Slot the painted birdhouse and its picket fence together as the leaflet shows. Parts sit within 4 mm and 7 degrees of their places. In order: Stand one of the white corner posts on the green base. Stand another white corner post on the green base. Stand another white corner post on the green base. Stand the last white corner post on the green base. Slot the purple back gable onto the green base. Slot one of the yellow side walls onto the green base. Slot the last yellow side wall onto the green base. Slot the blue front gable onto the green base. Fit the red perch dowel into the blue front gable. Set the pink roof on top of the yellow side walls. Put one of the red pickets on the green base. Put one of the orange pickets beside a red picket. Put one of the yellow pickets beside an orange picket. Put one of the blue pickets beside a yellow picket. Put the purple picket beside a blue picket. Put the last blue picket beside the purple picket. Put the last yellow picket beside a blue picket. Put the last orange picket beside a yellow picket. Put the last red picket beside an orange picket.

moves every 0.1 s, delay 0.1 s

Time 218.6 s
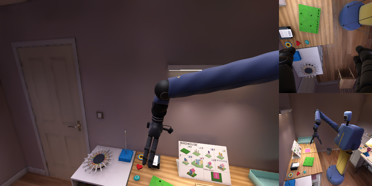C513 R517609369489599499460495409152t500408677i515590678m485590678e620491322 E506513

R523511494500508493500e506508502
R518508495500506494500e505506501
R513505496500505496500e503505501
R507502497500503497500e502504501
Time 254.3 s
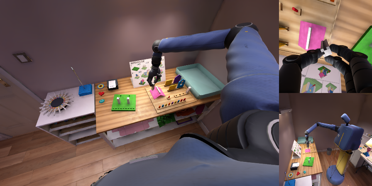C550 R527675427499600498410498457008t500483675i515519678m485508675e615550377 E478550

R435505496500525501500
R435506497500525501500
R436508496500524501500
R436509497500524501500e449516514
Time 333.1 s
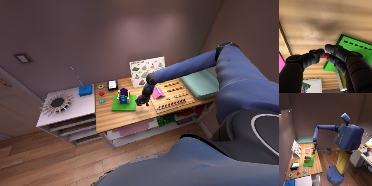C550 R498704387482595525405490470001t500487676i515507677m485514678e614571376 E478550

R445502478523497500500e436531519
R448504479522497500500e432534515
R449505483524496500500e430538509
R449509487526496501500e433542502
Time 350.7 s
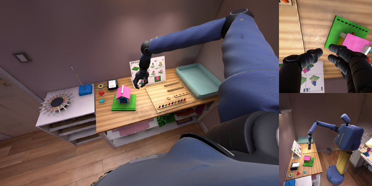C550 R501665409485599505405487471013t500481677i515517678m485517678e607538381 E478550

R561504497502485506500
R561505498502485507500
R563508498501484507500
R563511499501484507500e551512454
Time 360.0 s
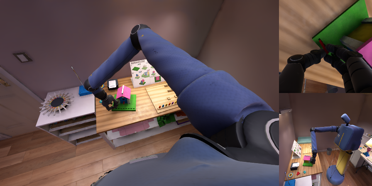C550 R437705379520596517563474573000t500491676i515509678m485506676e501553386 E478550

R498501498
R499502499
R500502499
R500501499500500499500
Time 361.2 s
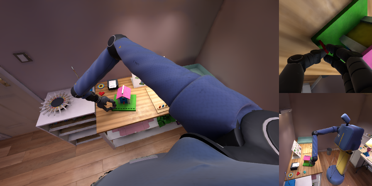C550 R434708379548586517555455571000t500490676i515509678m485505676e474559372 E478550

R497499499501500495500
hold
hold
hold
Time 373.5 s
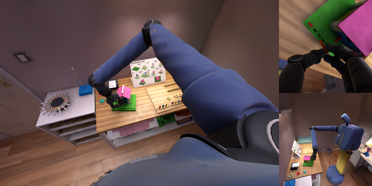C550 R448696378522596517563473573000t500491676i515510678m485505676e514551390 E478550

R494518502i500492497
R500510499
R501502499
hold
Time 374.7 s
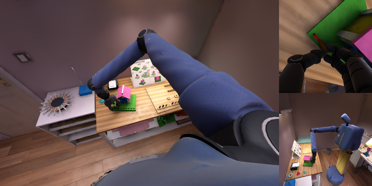C550 R443706379521596516565474571000t500491676i515509678m485505676e509559388 E478550

R498501499500500495500
R496500499500501491500
R493499499501501488500e452499482
R492500499501501485500e439494474
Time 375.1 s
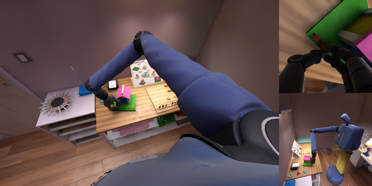C550 R442707379528595515563470571000t500491676i515509678m485505676e502561386 E478550

R491499499500501485500e436496470
R491500499500501486500e444501469
R493500500501501488500e456508472
R496499500501500493500e475509483
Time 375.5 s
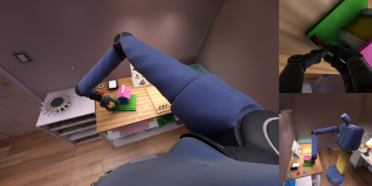C550 R440707379548587515557457570000t500491676i515509678m485505676e479558375 E478550

Re490504493
hold
hold
R499503499
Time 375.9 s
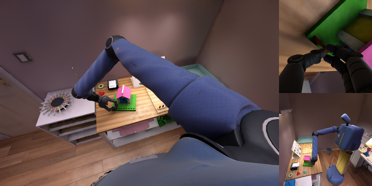C550 R439707379553584515554453570000t500491676i515509678m485505676e472559370 E478550

R499507498t500504499i500494498
R500506498t500501500i500498499m500499500
Rt500499500i500501500m500501500
Rt500498500i500502500m500503500
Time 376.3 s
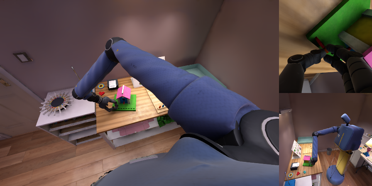C550 R439709379553583515554453570000t500490676i515510678m485505676e471561370 E478550

Rt500496500i500503500m500504500
Rt500495500i500504500m500505500
Rt500493500i500506500m500508501
Rt500495500i500504500m500507501
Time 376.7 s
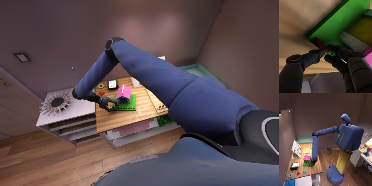C550 R439710379553584515554453570002t500487676i515513678m485508676e471561370 E478550

Rm500506501
Rm500503501
Rm500502501
hold
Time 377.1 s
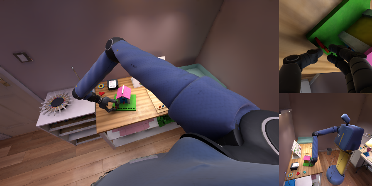C550 R439710379553584515554453570012t500482676i515517678m485516677e471561370 E478550

hold
hold
hold
R499486498
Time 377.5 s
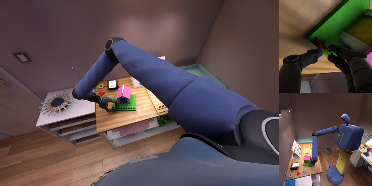C550 R439709379553584515554453570012t500482676i515517678m485517678e471561370 E478550

R500473498e497475500
R503459499500503500500
R508451499499507499500e507457506
R518452502499515500500e516460509
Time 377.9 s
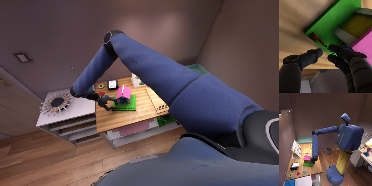C550 R440700379553584515555453569012t500482676i515517678m485517678e472552371 E478550

R527458504499523500500e531470517
R536470506498528500500
R540480508498529500500
R547490508498530500500
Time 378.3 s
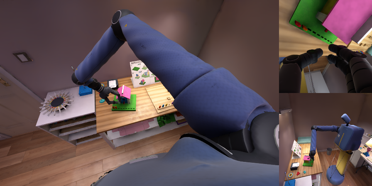C550 R450682381554584498573454551012t500482676i515517678m485517678e486537379 E478550

R552495508498530500500
R555498507499529500500
R554499507499528500500
R554500507499527500500
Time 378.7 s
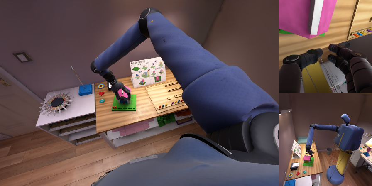C550 R471679384547584474588456515012t500482676i515517678m485517678e516538390 E478550

R552500507499526500500
R552500507499527500500e576508505
R552501507499527501500e575508499
R552502507499526501500
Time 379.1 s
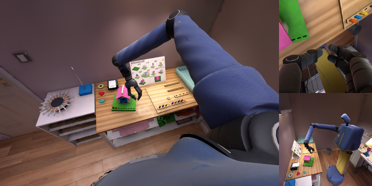C550 R494680387532584457587456480012t500482676i515517678m485517678e550541394 E478550

R552504506499526501500
R551504506500526501500
R552505506500527500500
R551505506500526501500
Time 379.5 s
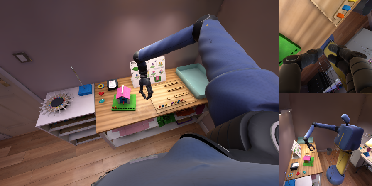C550 R516682390512584447573457447012t500482676i515517678m485517678e585545389 E478550

R552506505500527501500e572511472
R554507505500527501500e569510467
R554508506500528501500e567513463
R555509506501529501500e566512458
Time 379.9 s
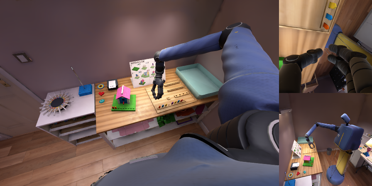C550 R538686393489584447547457423012t500482676i515517678m485517678e616550377 E478550

R556509505501529501500
R555510505501528501500
R557510506501528500500
R557511506501527500500
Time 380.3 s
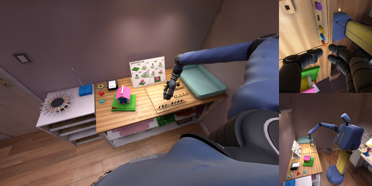C550 R562691396467584457510458410012t500482676i515517678m485517678e643555357 E478550

R554514505501522501500
R546517504501516501500
R530519503501509500500
R514519501
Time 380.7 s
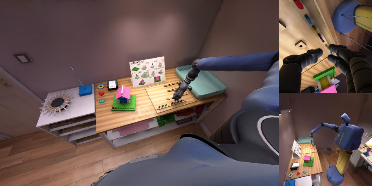C550 R584697400454584471481458411012t500482676i515517678m485517678e658558340 E478550

R503512500
hold
hold
hold
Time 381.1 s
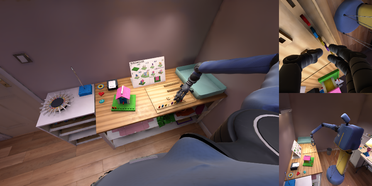C550 R589703400453584472478459412012t500482676i515517678m485517678e658560340 E478550

R501505498500501500500
R501512498499501499500e492505509
R500515498e490504511
R499513500
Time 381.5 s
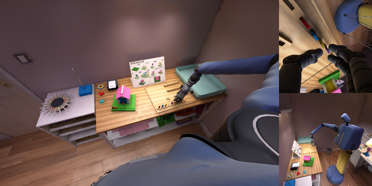C550 R589706400454584472477458412012t500482676i515517678m485517678e657561341 E478550

R500507499
hold
R500498498
Rt500504500i500495500m500496500
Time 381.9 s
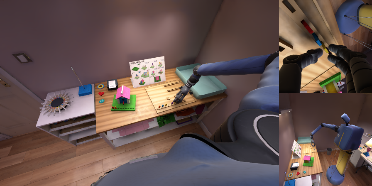C550 R589710400454584472477458412012t500482676i515517678m485517678e656561343 E478550

Ri500494500m500495500
Rt500505500m500495500
Rt500505500i500494500m500495500
Rt500504500i500495500m500495500
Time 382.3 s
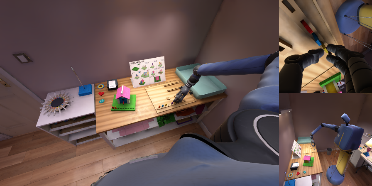C550 R589710400454584472477458412004t500486676i515512678m485513678e656561343 E478550

Rt500505500m500495500
Rt500501499i500498498m500499499
Rt500504498i500496497m500498498
Rt500506496i500493496m500497497
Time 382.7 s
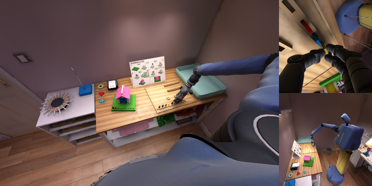C550 R589710400454584472477458412000t500489677i515510679m485508678e656561343 E478550

Rt500506497
Rm500497499
hold
hold
R499486499
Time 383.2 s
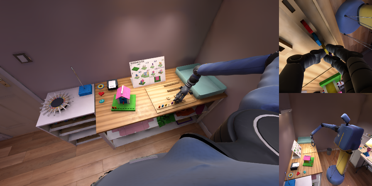C550 R589710400454584472477458412000t500490675i515509678m485505676e656561343 E478550

R498473498
R492461497500497500500
R484455497500493499500
R472462496500485498500
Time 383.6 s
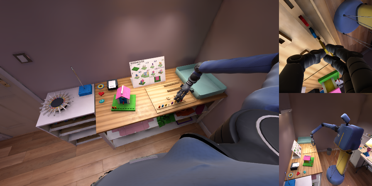C550 R588700400454584472478459412000t500490675i515509678m485505676e659558339 E478550

R461473495500477497500e470491535
R455483495500473496500e458489546
R454489494501471496500
R451493492501471496500
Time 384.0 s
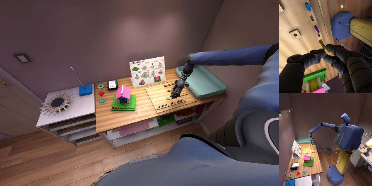C550 R574688398467586461503460408000t500490675i515509678m485505676e650553350 E478550

R448496491502471497500
R446497490502471497500
R446497490502471497500e436492544
R446497491503472497500
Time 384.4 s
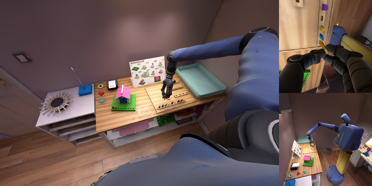C550 R553686394490589455540462417000t500490675i515509678m485505676e629550369 E478550

R446498490503472498500
R446498490504472498500
R447497490504472498500e432493527
R447497490504472499500e430493522
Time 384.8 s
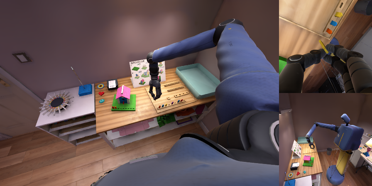C550 R530686391512591459570463439000t500490675i515509678m485505676e601547384 E478550

R447498490504472500500e432493518
R448498489504472500500
R448498489504472500500
R448497489504472501500
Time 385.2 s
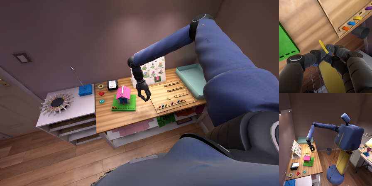C550 R508687387528592473589465472000t500490675i515509678m485505676e571544392 E478550

R448498489504472501500
R448498489504472502500e440492500
R448498489503472502500
R450498490503472502500
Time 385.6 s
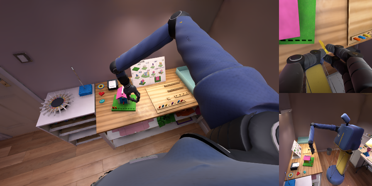C550 R486686384534594492594467510000t500490675i515509678m485505676e544541394 E478550

R451499490503472503500
R456502490503472504500
R460507491503472504500
R464516492502474503500e468506493
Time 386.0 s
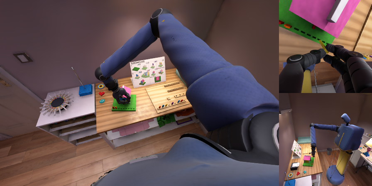C550 R465687380530595509583469547000t500490675i515509678m485505676e523539391 E478550

R466524493501478503500e470513493
R475529495501485503500
R486531497501492502500
R495526498
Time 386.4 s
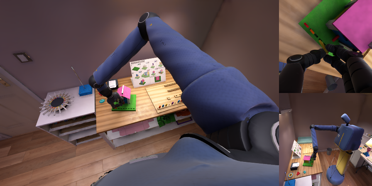C550 R451696378522596520565471570000t500490675i515509678m485505676e510543389 E478550

R499516499
R500507499
R500502499
R500499499
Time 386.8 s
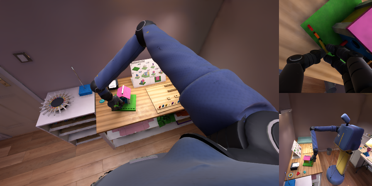C550 R450704378521596521563471572000t500490675i515509678m485505676e508550388 E478550

hold
hold
R498500500500501499500
R497501500500503498500
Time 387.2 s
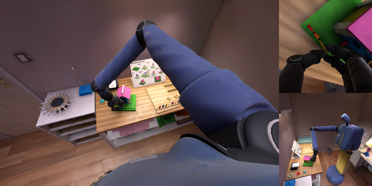C550 R450704378521596521563471572000t500490675i515509678m485505676e508550388 E478550

R497502500500503499500
R499502500
R500502499
R500501499500500499500
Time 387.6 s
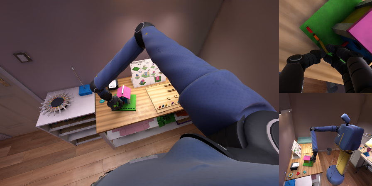C550 R449706379522595520565470570000t500490675i515509678m485505676e506551388 E478550

R499501499500500497500
R498500499500501495500
R496500499500501491500
R493500499500501488500
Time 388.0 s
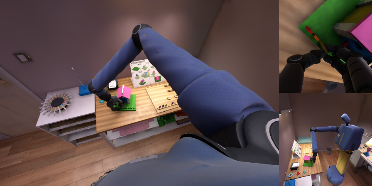C550 R449707379528594519564467569000t500490675i515509678m485505676e503553386 E478550

R492500499500501485500
R492500499500502485500e445507473
R492500499501502486500e445505470
R492499500501501488500e455510473
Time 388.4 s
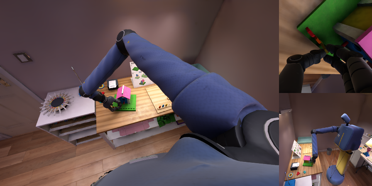C550 R446708379547587518557455568000t500490675i515509678m485505676e484556378 E478550

R495500499e474510484
hold
R501498500501500499500
hold
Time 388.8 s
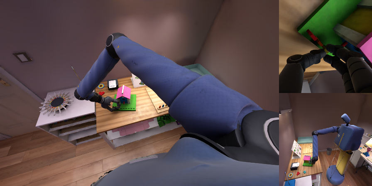C550 R445707379554582518554450568000t500490675i515509678m485505676e473557371 E478550

hold
hold
hold
hold
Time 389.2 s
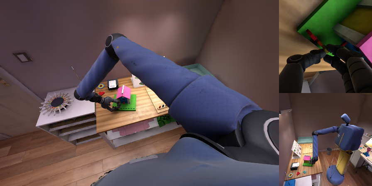C550 R445707379555582518554449568000t500490675i515509678m485505676e472557371 E478550

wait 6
Rt500504499i500492497
hold
hold
R500500498502500500500
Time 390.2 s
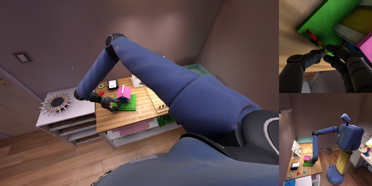C550 R445707379555582518554449568000t500490676i515509678m485505676e472557371 E478550

R500501496506499500500
R500503497
R499504500i500493497
R500504501501500500500t500502499i500497499
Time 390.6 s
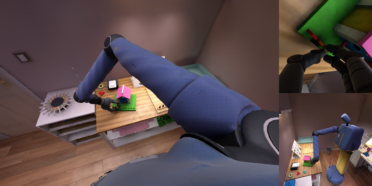C550 R445708379555581523553446565000t500490676i515509678m485505676e471558370 E478550

Rt500499500i500501500m500501500
Rt500498500i500502500m500502500
Rt500497500i500503500m500504500
Rt500496500i500503499m500505500
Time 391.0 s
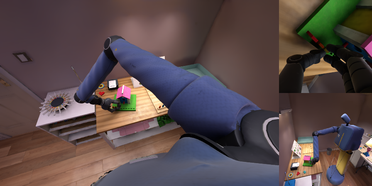C550 R445709379555581523553446565000t500489676i515511678m485505676e470559369 E478550

Rt500494500i500506499m500507501
Ri500505500m500507502
Rm500506502
Rm500504501
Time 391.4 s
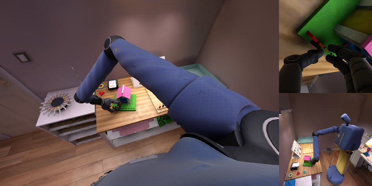C550 R445709379555581523553445565008t500483676i515516678m485512677e470559370 E478550

hold
Rm500502500
hold
hold
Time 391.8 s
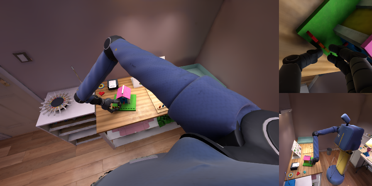C550 R445709379555581523553445565012t500482676i515517678m485516678e470559370 E478550

R499487498
R502474497
R515467496500503500500e510469508
R532469496499508500500
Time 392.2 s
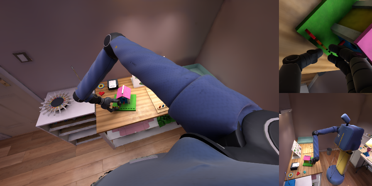C550 R446704379554581523553445565012t500482676i515517678m485517678e472555370 E478550

R546474497499516500500e535472521
R556481498498523500500e546481525
R557485499498527500500e553487526
R554487498498529500500e559491526
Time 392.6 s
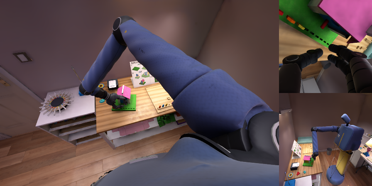C550 R464693378557581511566446553012t500482676i515517678m485517678e486542379 E478550

R552487497498529500500e566495525
R551486497497528501500e572496523
R550489498497528501500
R549489500498528501500
